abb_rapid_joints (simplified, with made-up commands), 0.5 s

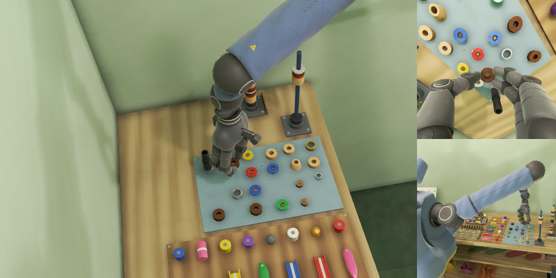R joints -43 126 21 102 -57 19 78, 707 -581 71, 1 1 -100, 65 76 1, 21, tips 0 -22 175, 15 21 177, -15 21 177. Torso joints 570. Base. Camera 696 201 1220, 5 -60 -80, -99 6 -11
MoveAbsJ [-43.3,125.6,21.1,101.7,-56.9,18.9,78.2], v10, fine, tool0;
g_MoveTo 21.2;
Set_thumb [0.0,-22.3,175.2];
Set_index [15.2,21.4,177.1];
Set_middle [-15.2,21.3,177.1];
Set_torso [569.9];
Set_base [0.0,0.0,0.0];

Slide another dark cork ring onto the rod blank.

MoveAbsJ [-31.3,123.5,14.8,104.3,-61.8,22.1,53.8], v200, fine, tool0;
g_MoveTo 6.6;
Set_thumb [0.0,-10.8,171.3];
Set_index [15.2,12.2,174.9];
Set_middle [-15.2,12.7,174.8];
Set_torso [568.8];
